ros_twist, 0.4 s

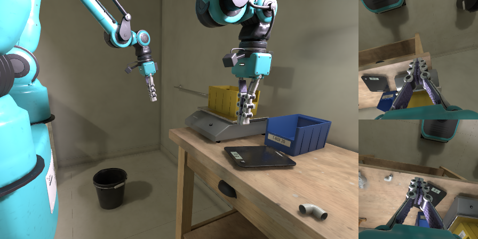R 569 -214 213, 0 0 -100, 5 100 0, 0. L 508 289 189, 22 0 -97, 2 100 0, 0. Camera 175 -583 347, 46 85 -27, 88 -47 3

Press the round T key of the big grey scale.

right_twist: {linear: {x: 0.117, y: 0.078, z: -0.116}, angular: {x: 0.00, y: 0.01, z: -0.07}}
right_gripper: {position: 0.000}
left_twist: {linear: {x: 0.204, y: -0.115, z: -0.057}, angular: {x: 0.00, y: -0.29, z: -0.01}}
left_gripper: {position: 0.000}
